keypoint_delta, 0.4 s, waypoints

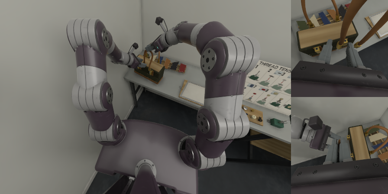R 18 422 544, -62 66 42, 56 0 83, 8. L -20 553 557, 60 66 45, 52 10 -85, 38. Base. Camera 799, 0 89 47, 100 0 0

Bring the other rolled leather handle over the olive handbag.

R500500499505499508495499494 L512501507501498502501497502 B500500500
